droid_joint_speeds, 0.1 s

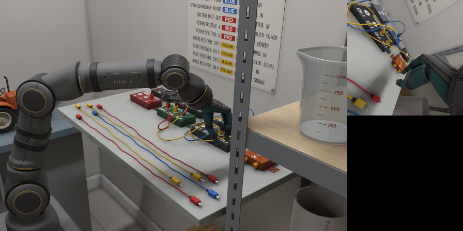R joints 18 7 -22 79 18 54 -46, 468 -269 97, 4 -26 -97, 100 -5 5, 10, tips 13 23 104, 13 55 106, 6 36 62. Torso joints 323. Base. Camera -134 -864 511, 56 73 -39, 80 -61 0

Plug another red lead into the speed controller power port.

[-0.08, -0.65, 0.24, 1.44, -1.58, -1.39, 0.62, 0.88, 0.000, 0.000, 0.000, 0.000, 0.000, 0.000, 0.000, 0.000, 0.000, 0.000, 0.000, 0.000, 0.00]
